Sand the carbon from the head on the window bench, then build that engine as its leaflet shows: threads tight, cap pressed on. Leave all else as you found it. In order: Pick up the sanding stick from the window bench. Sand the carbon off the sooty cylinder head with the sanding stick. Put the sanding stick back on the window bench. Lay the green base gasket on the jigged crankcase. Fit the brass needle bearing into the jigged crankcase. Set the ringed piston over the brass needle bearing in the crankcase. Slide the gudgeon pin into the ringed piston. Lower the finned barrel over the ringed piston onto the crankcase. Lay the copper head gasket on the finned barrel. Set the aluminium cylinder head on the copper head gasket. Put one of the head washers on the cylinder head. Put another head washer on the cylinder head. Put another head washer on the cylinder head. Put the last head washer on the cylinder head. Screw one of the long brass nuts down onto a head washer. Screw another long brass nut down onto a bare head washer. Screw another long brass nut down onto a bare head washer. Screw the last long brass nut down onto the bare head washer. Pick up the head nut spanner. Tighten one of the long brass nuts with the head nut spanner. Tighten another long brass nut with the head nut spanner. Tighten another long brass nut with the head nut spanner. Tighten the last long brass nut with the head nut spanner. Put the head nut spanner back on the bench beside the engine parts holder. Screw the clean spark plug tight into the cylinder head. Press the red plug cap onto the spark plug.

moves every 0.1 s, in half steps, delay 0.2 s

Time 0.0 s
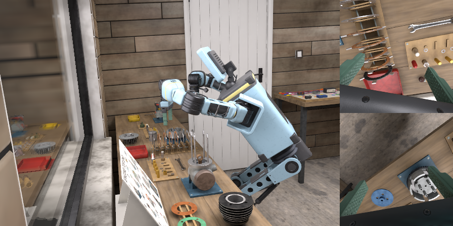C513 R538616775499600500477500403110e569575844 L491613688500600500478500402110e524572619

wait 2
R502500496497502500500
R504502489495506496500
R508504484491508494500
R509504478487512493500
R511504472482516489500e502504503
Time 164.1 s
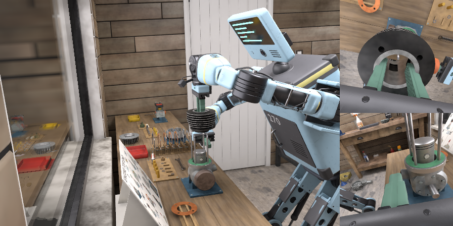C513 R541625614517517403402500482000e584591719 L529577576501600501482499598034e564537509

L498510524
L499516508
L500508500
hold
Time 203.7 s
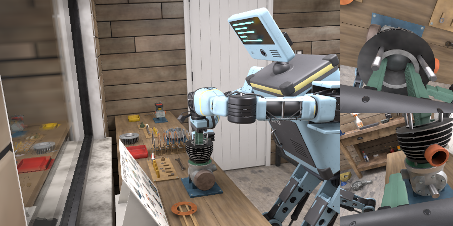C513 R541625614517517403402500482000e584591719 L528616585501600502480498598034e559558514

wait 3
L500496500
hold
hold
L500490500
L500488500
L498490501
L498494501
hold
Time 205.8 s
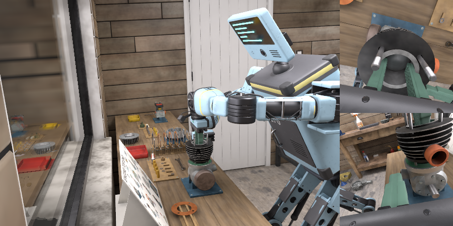C513 R541625614517517403402500482000e584591719 L528616585501600502480498598034e559558514

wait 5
L500490500
L500488500e502486496
L500490500
L500494500
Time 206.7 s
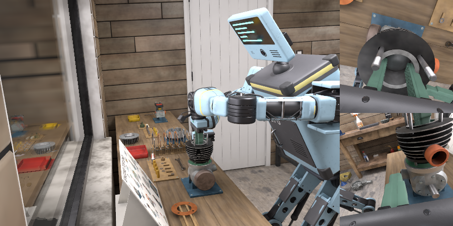C513 R541625614517517403402500482000e584591719 L528616585501600502480498598034e559558514

hold
hold
hold
hold
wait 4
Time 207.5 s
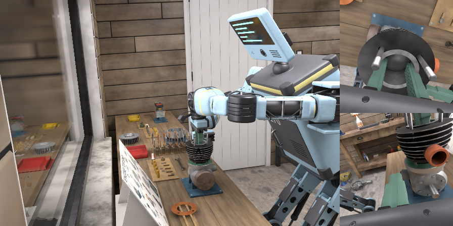C513 R541625614517517403402500482000e584591719 L528616585501600502480498598034e559557514

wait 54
L500490500
L500486500
L501486502500500503500
hold
L501490502500500503500
L501494502
hold
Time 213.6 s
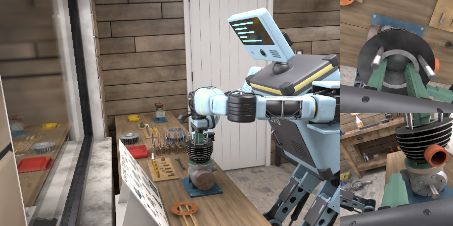C513 R541625614517517403402500482000e584591719 L528616585500600502480498598034e559557514

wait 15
L498490501500500503500
L498486501501500504500
hold
hold
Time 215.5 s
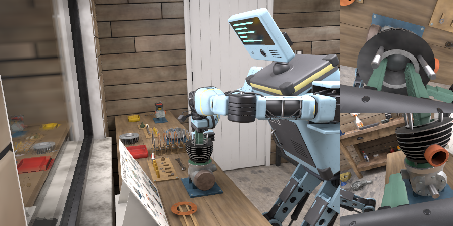C513 R541625614517517403402500482000e584591719 L528616585499600501480499598034e559557515

hold
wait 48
L498484501501498502500
L500480500
hold
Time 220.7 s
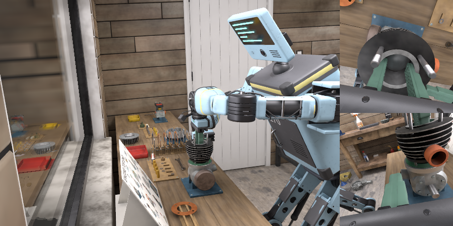C513 R541625614517517403402500482000e584591719 L528616585499600501480499598034e559557514

hold
L500486500501500502500
hold
hold
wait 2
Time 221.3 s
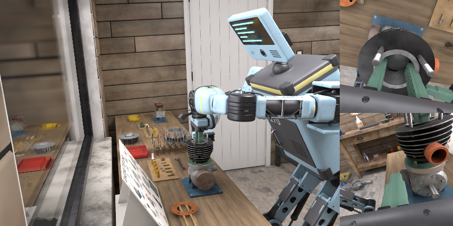C513 R541625614517517403402500482000e584591719 L528615585499600501480499598034e560556515

hold
L498490501
L498494501
L498496501500500503500
L498494501
L498492501
hold
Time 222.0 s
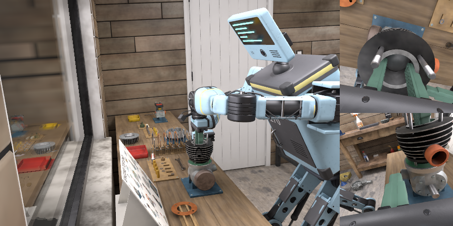C513 R541625614517517403402500482000e584591719 L528616585499600500480499598034e559557515

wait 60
L500490503
L500490503503498500500
hold
L501492502502500499500
hold
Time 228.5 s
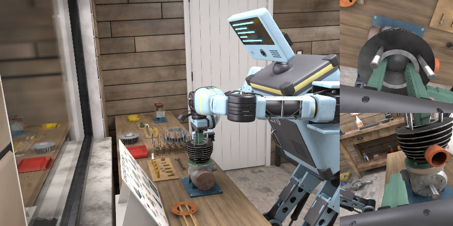C513 R541625614517517403402500482000e584591719 L528616585499600500480499598034e559557515

L502492503
hold
hold
hold
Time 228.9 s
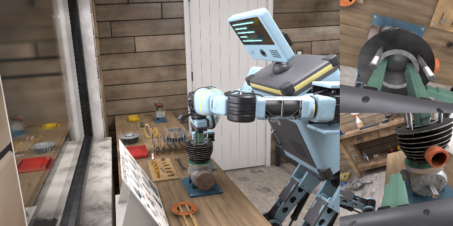C513 R541625614517517403402500482000e584591719 L528616585500600500480500598034e559557515

hold
hold
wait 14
L503492500502498499500
L503492500500498497500
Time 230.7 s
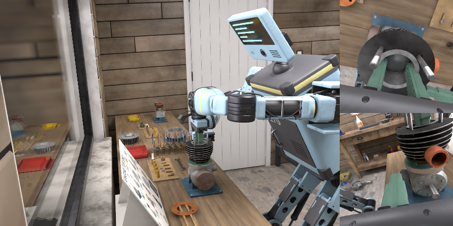C513 R541625614517517403402500482000e584591719 L528616585500600500480500598034e559557515

L503494500
hold
L503490500501500502500
hold
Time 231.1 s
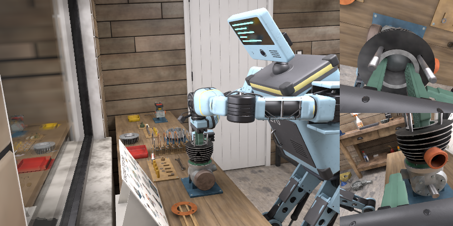C513 R541625614517517403402500483000e584591720 L528617586501600500480500598034e559557516

hold
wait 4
L500494500
L500500500503500500500
L500504500
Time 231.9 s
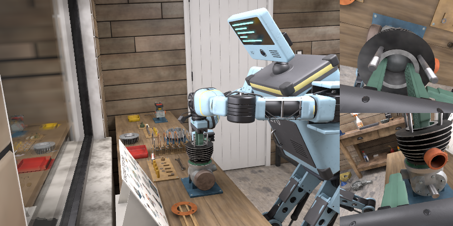C513 R541625614517517403402500482000e584591719 L528617586500600500480500598034e559558515

L500500500501500502500
L500500500
hold
hold
